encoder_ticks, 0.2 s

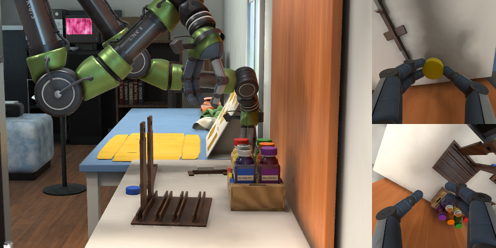R joints -9 8 126 -35 -107 -140, 488 -220 283, 0 0 -100, -64 77 0, 41, tips 0 -30 145, 12 28 147, -12 29 146. L joints 8 26 59 -33 -70 -109, 632 346 47, -2 -9 -100, 31 95 -9, 30, tips 0 23 144, 12 -24 146, -12 -24 146. Torso joints 723. Base. Camera 475 -1487 425, -2 99 -15, 100 2 0
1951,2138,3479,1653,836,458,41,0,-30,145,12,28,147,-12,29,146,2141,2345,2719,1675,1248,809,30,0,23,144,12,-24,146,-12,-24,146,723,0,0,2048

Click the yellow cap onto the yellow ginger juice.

1951,2138,3480,1653,836,458,41,0,-29,145,12,28,147,-12,28,146,2077,2309,2882,1691,1115,787,15,0,3,137,12,-7,141,-12,-7,141,723,0,0,2048
